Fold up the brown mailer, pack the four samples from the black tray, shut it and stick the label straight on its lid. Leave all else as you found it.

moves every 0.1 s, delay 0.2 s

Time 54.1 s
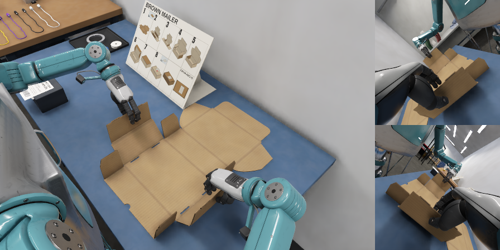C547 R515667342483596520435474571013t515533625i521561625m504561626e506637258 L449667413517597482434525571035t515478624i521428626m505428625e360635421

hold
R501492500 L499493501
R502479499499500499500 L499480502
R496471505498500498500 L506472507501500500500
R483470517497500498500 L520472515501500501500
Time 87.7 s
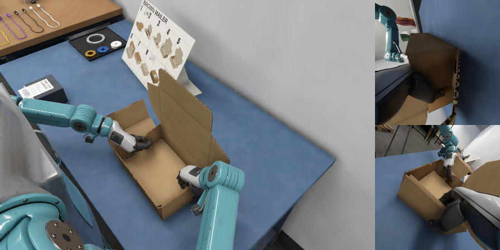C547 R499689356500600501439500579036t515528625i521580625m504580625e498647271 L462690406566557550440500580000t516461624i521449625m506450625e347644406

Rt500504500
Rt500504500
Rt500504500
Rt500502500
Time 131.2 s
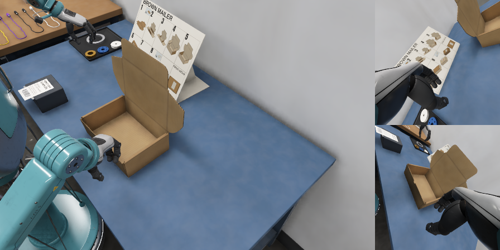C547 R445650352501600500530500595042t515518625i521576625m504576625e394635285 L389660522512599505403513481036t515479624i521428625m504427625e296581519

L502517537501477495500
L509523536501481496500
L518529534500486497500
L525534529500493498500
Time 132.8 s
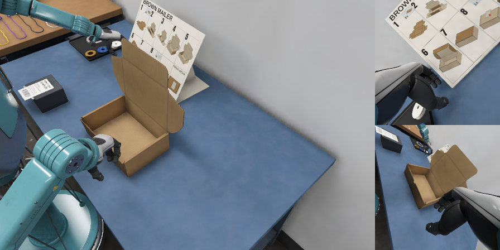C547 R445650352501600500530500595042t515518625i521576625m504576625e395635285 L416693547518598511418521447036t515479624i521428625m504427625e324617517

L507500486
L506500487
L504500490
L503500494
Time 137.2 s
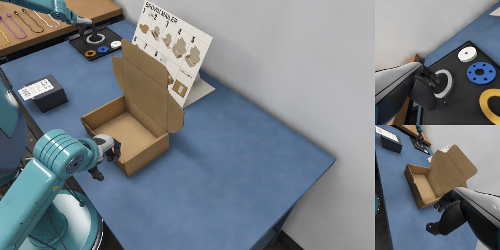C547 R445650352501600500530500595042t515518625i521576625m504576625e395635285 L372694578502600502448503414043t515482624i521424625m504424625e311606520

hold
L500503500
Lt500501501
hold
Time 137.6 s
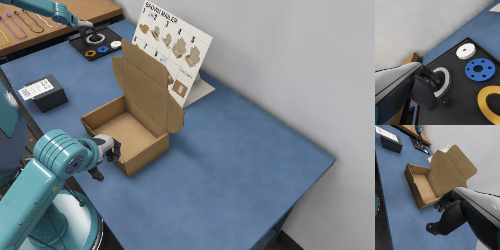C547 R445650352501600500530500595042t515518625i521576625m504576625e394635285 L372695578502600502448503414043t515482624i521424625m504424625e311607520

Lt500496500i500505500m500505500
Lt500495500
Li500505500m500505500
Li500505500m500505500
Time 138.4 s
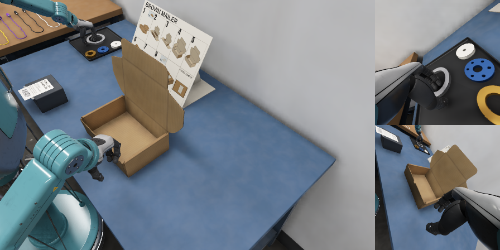C547 R445650352501600500530500595042t515518625i521576625m504576625e394635285 L372695578502600502448503414030t515480625i521434625m504434625e311607520

Lt501493499i500505500m500505500
Lt500493500i500505500m500505500
Li500505500m500505500
Lt500494500i500505500m500505500
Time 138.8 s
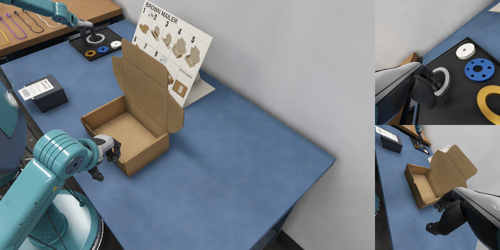C547 R445650352501600500530500595042t515518625i521576625m504576625e395635285 L372695578502600502448503414021t515476625i521439625m504439625e311607520

Lt500492499i500505500m500505500
Lt500491499i500505500m500505500
Li500506500m500499500
Lt501495499i500502499m500501499
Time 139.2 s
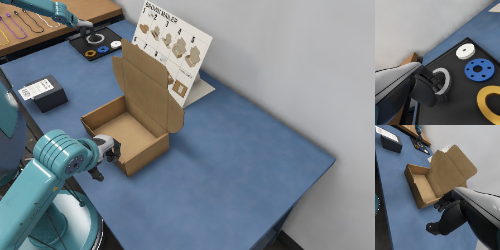C547 R445650352501600500530500595042t515518625i521576625m504576625e395635285 L372695578502600502448503414011t515471625i521445626m504445626e311607520

Lt501488497i500507497m500504498
Lt502481494i499511494m500507497
Lt502479493i499512494
Lt502479493i499512495m500507497
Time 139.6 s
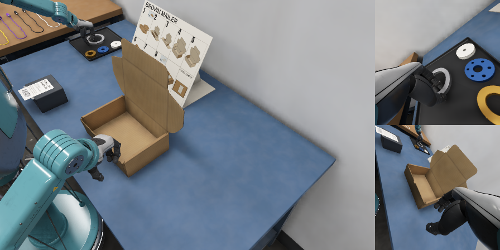C547 R445650352501600500530500595042t515518625i521576625m504576625e395635285 L372695578502600502448503414007t515469624i521447625m504446625e311607520

Lt502479493
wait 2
L500492500
L500479499
L502463492500501500500
L505457481500503500500
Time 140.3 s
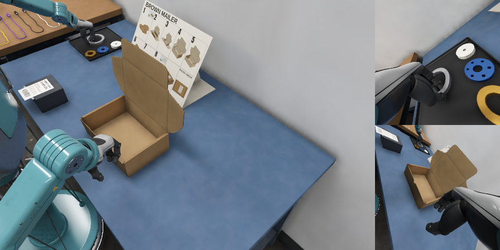C547 R445650353501600500530500595042t515518625i521576625m504576625e395635285 L372693578502600502448503415007t515469624i522447625m504445625e309604520

L510466466500505500500
L513482453500507500500
L514492447500507500500
L514494446500507500500
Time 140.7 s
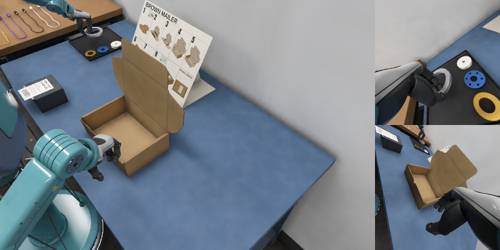C547 R445650352501600500530500595042t515518625i521576625m504576625e395635285 L375679568502600503444503417007t515469624i522447625m504445625e302594520

L515495446499508500500
L515496446499508500500
L515496446499508500500
L515496445499507500500
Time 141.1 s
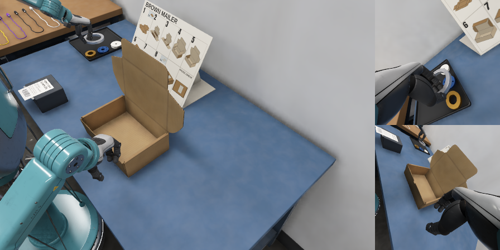C547 R445650352501600500530500595042t515518625i521576625m504576625e395635285 L381676545502600502435503424007t515469624i522447625m504445625e301592520

L515495446500507500500
L515495446500508500500
L514496446500508500500i498513494m501508496
L514496446499508500500e518520500
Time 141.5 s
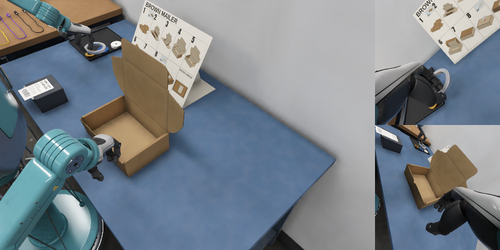C547 R445650352501600500530500595042t515518625i521576625m504576625e395635285 L387674522502600502428503431007t515469624i522447625m504445625e304597521

L515496446499508500500e522523499
L515495446500507500500e526527497
L514496446500507501500
L515495446500508500500
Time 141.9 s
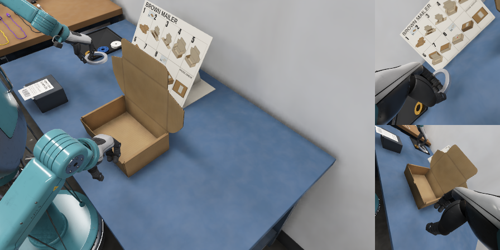C547 R445650352501600500530500595042t515518625i521576625m504576625e395635285 L394672497503600502420503441007t515469624i520447625m504446625e313607520

L515495446500508500500
L515495446500507500500t501480493
L515496446500508500500e542530481
L515496446500508500500e544527477
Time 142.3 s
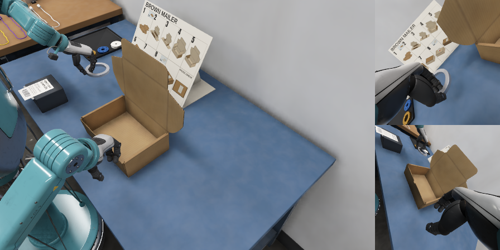C547 R445650352501600500530500595042t515518625i521576625m504576625e394635285 L400670474502600501414503450007t515469624i520447625m504446625e327621515

L515495446500508500500e544525472
L516496447500507500500e544523468
L521498449500507500500e543519466
L527501452500507500500e542514464
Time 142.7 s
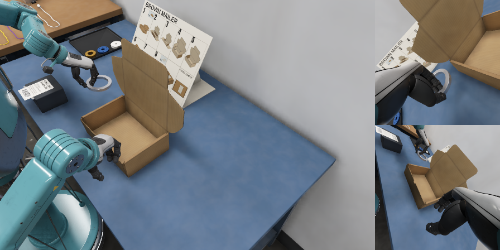C547 R445650352501600500530500595042t515518625i521576625m504576625e395635285 L406669454503600501409503459007t514468624i520447625m504446625e346632504

L532503458499506500500e537508466
L534505464499505500500e532504469
L532506471500504499500e526502473
L526505477500503499500e519500478
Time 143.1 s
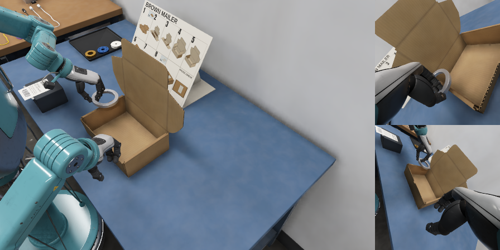C547 R445650352501600500530500595042t515518625i521576625m504576625e395635285 L418670435502600501406502467007t514468624i519447625m504446625e362636489

L515503487
hold
hold
hold
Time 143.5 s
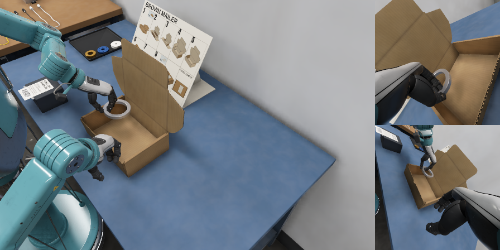C547 R445650352501600500530500595042t515518625i521576625m504576625e394635285 L427672427502600501405502470007t514468624i519447625m504446625e367636483

hold
L500509500
L500519500t501481494m501509496
L500529500
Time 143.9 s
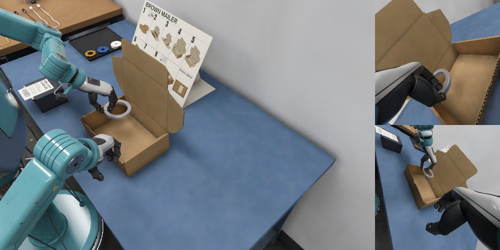C547 R445650352501600500530500595042t515518625i521576625m504576625e394635285 L427672427503600501405503470007t514468624i519447625m504446625e367637483

L500535500
L500538500e491509497
L500536500e493508497
L500529500
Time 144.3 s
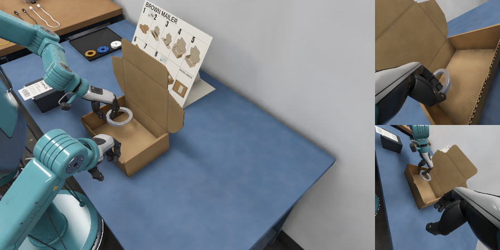C547 R445650352501600500530500595042t515518625i521576625m504576625e394635285 L427687427502600501405503470007t514469624i519447625m505446625e363641482

L500520500
L500510500
hold
hold
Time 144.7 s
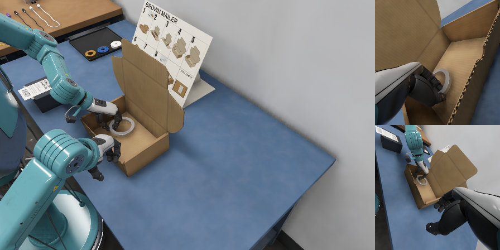C547 R445650352501600500530500595042t515518625i521576625m504576625e395635285 L427695427503600501405503470007t514469624i519447625m505446625e361643481

Lt501485496i501509497m500506497
Lt500495499i500503499m500502499
Lt500501500i499500500m500499500
Lt500501500i499499500m500499500
Lt500502500i500498500m500498500
Lt500503500i500498500m500498500
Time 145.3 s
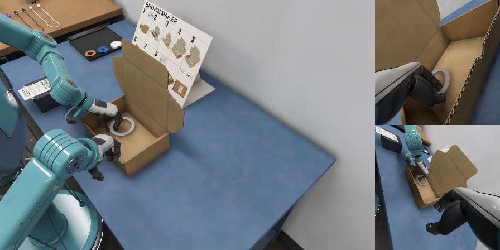C547 R445650352501600500530500595042t515518625i521576625m504576625e394635285 L427695427503600501405503470010t514470624i519445626m505444626e361643481

Lt500506500i500492500m500493500
Lt501509500i500488499m500490499
Li501491500m499492500
Lt502508501
Lt502507501i501499500
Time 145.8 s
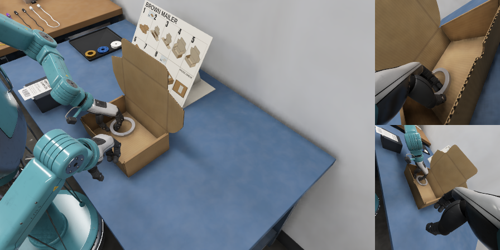C547 R445650352501600500530500595042t515518625i521576625m504576625e394635285 L427696427503600501405503470024t514474623i520434625m505435625e361643481

L499501500i501500500
L499499500
L499487500
L499472500
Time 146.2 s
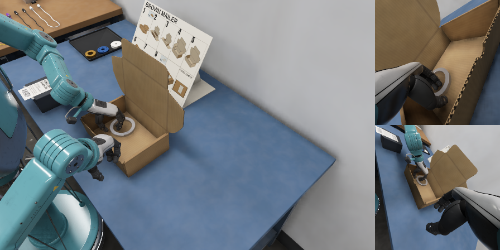C547 R445650352501600500530500595042t515518625i521576625m504576625e394635285 L427695427502600501405503470031t516480624i521433625m504434626e361643481

L500458501t500496500e511488507
L498451503500499500500t499493500e513485508
L493453515500497500500t499493500
L485463528500494501500
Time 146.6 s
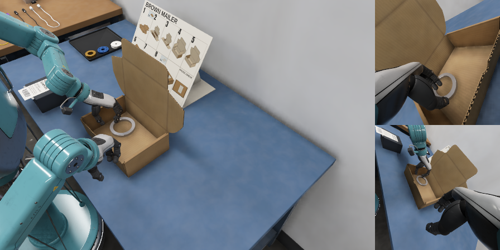C547 R445650352501600500530500595042t515518625i521576625m504576625e395635285 L426677428503600500405503469027t516476624i521434625m504434626e364639483

L479478540501492501500
L476491547501491500500e472492532
L474497550500490500500e466490534
L474498550500489501500e463488533
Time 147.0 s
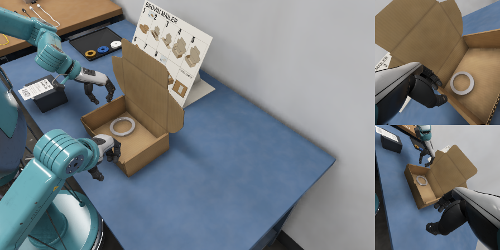C547 R445650352501600500530500595042t515518625i521576625m504576625e394635285 L417669445503600501409503458024t515473624i521434625m504434626e357635495

L474498549500489501500e461486530
L476499550500490500500e460482528
L480501551500490500500e460480526
L483504553501490501500e462477522
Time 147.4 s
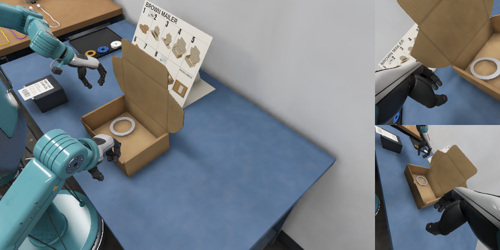C547 R445650352501600500530500595042t515518625i521576625m504576625e394635285 L408668464503600501415503447024t515473624i521434625m504434626e341629508

L488505554501489500500e465476519
L491507555500489500500
L492508555500490500500
L492508555500490500500
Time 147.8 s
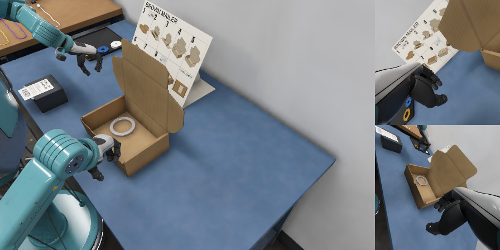C547 R445650352501600500530500595042t515518625i521576625m504576625e394635285 L402671489502600502426503433024t515473624i521434625m504434626e326619516

L492508554500490500500
L493508554500490500500
L492508555500490500500
L492507555501490500500
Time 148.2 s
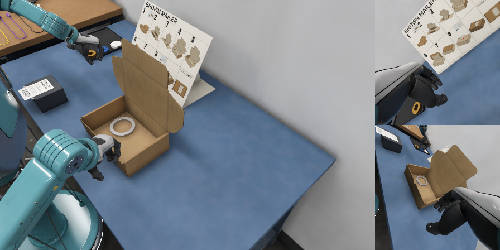C547 R445650352501600500530500595042t515518625i521576625m504576625e394635285 L399674512502600502436502423024t515473624i521434625m504434626e316611519

L492508555501489500500
L493508554500489500500
L493508555500490500500
L492507554501490499500e500496501
